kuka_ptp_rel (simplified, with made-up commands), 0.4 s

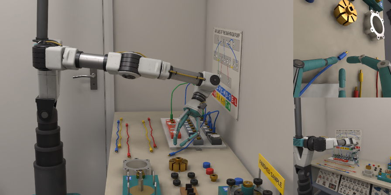R joints 92 21 -115 31 -94 110 22, 607 -382 49, -49 -46 -74, -87 38 33, 22, tips 0 -18 199, 15 9 200, -15 9 200. Torso joints 310. Base. Camera 351 -1933 583, 8 97 -21, 100 -8 0

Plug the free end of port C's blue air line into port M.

PTP_REL {A1 -2.61, A2 0.91, A3 0.18, A4 -0.59, A5 0.14, A6 -2.00, A7 1.02}
GRIP(22.5)
